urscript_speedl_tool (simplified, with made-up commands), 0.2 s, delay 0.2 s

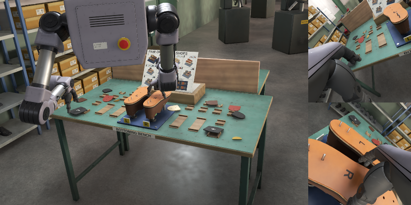R -31 700 1711, 0 100 3, -87 -1 49, 96, tips 15 -11 123, 26 105 125, 5 106 125, -11 40 65, -27 38 59. L -489 617 1453, -1 99 16, -13 16 -98, 96, tips 15 10 124, 25 -100 126, 5 -104 126, -11 -40 66, -27 -37 59. Base. Camera 837, -3 40 92, 100 7 0

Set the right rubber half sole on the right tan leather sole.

right: speedl(in_tool([-0.008, -0.001, -0.040, 0.00, 0.00, 0.00]), a=5)
right: rq_move(0)
right: set_thumb([0.000, 0.000, 0.000])
right: set_index([0.000, 0.000, 0.000])
right: set_middle([0.000, 0.000, 0.000])
right: set_ring([0.000, 0.000, 0.000])
right: set_little([0.000, 0.000, 0.000])
left: speedl(in_tool([0.000, 0.000, 0.000, 0.00, 0.00, 0.00]), a=5)
left: rq_move(0)
left: set_thumb([0.000, 0.000, 0.000])
left: set_index([0.000, 0.000, 0.000])
left: set_middle([0.000, 0.000, 0.000])
left: set_ring([0.000, 0.000, 0.000])
left: set_little([0.000, 0.000, 0.000])
set_base([0.000, 0.000, 0.00])
